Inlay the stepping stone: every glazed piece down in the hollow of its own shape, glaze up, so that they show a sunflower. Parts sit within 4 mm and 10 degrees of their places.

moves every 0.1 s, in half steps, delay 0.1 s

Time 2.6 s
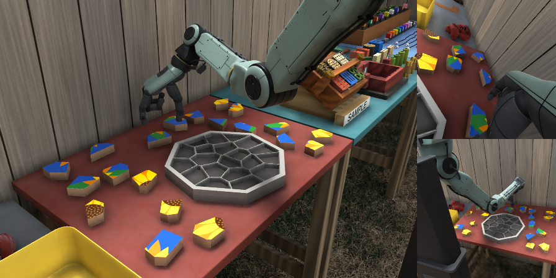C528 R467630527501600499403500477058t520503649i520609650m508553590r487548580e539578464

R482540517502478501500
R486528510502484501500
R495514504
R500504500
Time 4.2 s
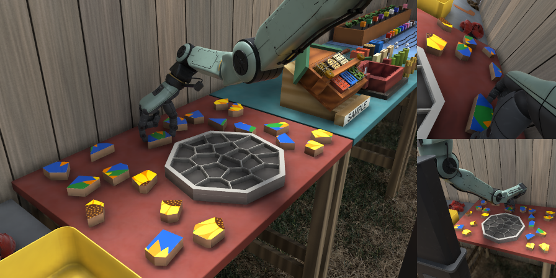C528 R464645530500600500407500463045t520511649i520598650m508553590r487548580e532567474

Rt500501500i500499500
Rt500507500i501492500m500500498r500500498
Rt500513499i501484498m500499496r500500496
Rt501518499i502481498
Rm500500496r500500496
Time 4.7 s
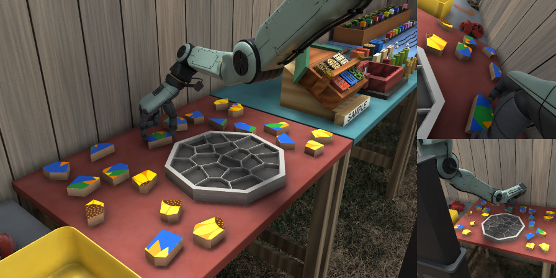C528 R464645530500600500407500463042t520513649i520595650m508552587r487548577e532567474

R500498500t501520498i502481497m500500496r500500497
R500494500m500500496r500500497
R500486500m500500496r500501497
R500470500m500500496r500501497
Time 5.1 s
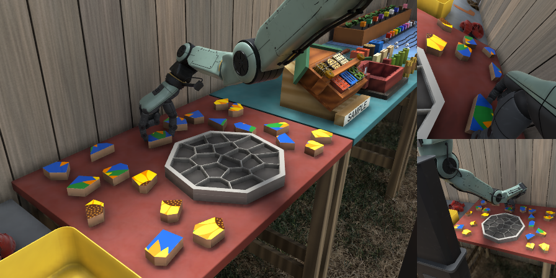C528 R464644530500600500407500463041t519513649i519595650m508552582r487548573e532568474

R501456498500504500500
R504456493500512500500m500500497r500501497
R510466488500522500500
R512474484500534500500m500501498r500501498
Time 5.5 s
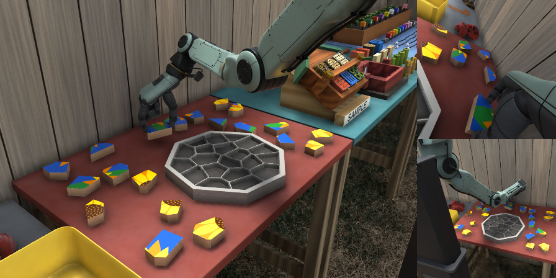C528 R465636529500600500405500469041t519513649i519595650m508552578r487550569e535572470

R515482481500542500500
R517488477499548502500m500502499r500502499
R518492476499550502500
R518494476500552500500
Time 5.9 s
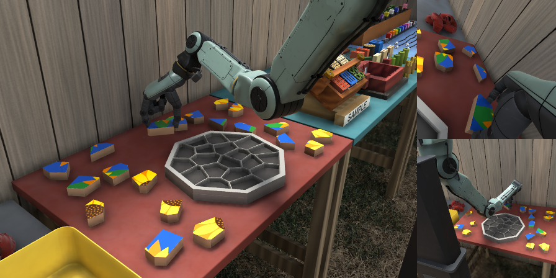C528 R468632525499600500400499503042t519513649i519595650m508554576r486552568e542583458

R518494476500552500500
R520496477500550500500
R518496476500550500500
R517498477500552500500
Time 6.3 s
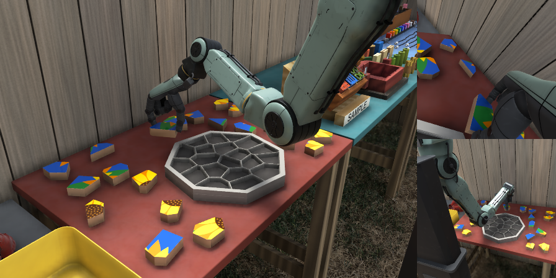C528 R472631520499600500409499541042t519513649i519595650m508554576r486552567e548591443

R518498476498552499500
R518498476498552499500
R517500477500552500500
R518502476501552498500
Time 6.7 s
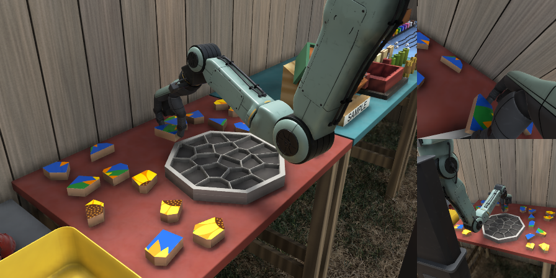C528 R476631514499600500432500574042t519513649i519595650m508554576r486552567e552595432

R518502476501552498500
R518502476500550500500
R518504476500550500500
R517504477498552499500
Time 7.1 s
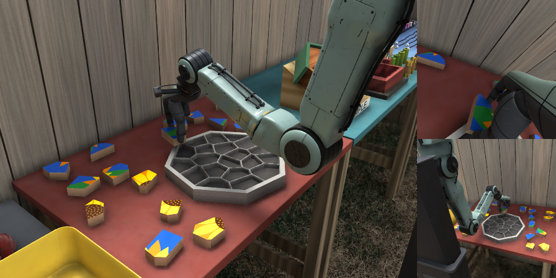C528 R480631509499600501466499594042t519513649i519595650m508554576r486552567e555597425

R517504477498552499500
R518504476498552499500
R518506476498552499500
R516506479498546499500
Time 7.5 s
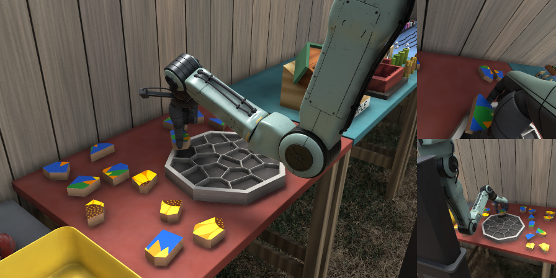C528 R484632504499600501506499600042t519513649i519595650m508554576r486552567e554597423

R514504483498538499500
R509502489498526499500
R503502495498514499500
hold
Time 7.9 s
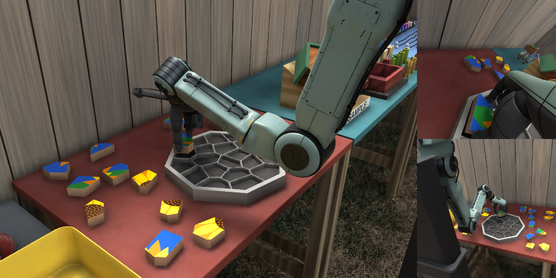C528 R487633501499600501531500595042t519513649i519595650m508554576r486552567e551596423

R501498498
R501498498
hold
R500500500
R502504501500502500500
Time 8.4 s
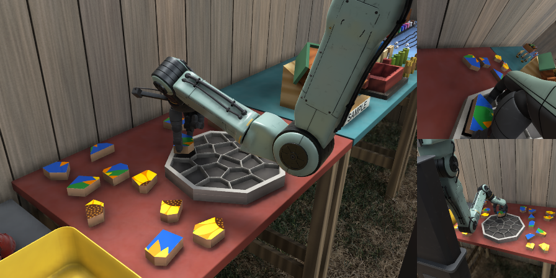C528 R487633501500600500532500595042t519513649i519595650m508554576r486552567e551596423

R503508499
R503510499500502500500
R501512498
R501514498
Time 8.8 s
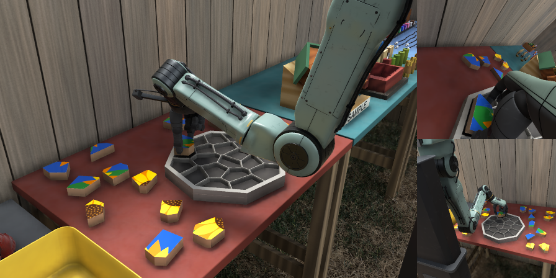C528 R487635501500600500533500594042t519513649i519595650m508554576r486552567e551596423

R500514500
R500510500
R500506500
hold
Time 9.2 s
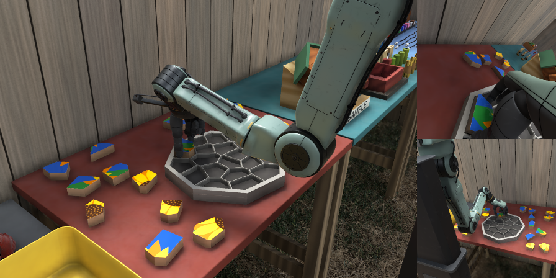C528 R487638501500600500533500594042t519513649i519595650m508554576r486552567e551596423

hold
Rt502517498i502484498
R500502500t501507500i501493500
Rt499500500i500501500
Rt500499500
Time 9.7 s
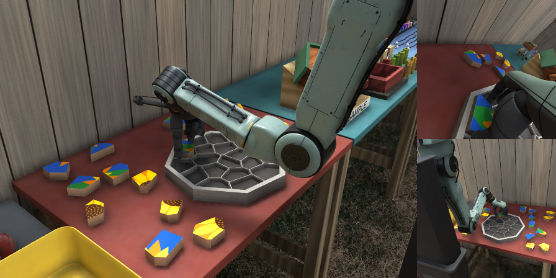C528 R487639501500600500533500594043t520513649i519595650m508554576r486552567e552597423

hold
Rt500499500i500500499
R500494500t500498500i500502500
R500486500t500494500i500507500m500499503r500499502
